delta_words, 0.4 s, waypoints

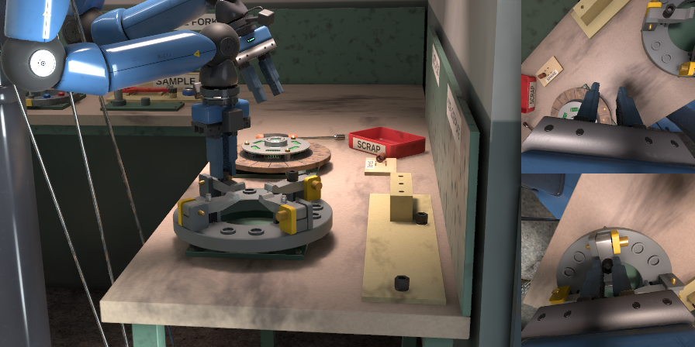R -78 406 1442, 0 100 0, 79 0 62, 18. L 8 304 1632, 40 91 -15, -80 27 -53, 30. Base. Camera 511, -1 28 96, 100 2 0

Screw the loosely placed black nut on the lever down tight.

R right 0 cw 5 close 18 L right 0 B500500500
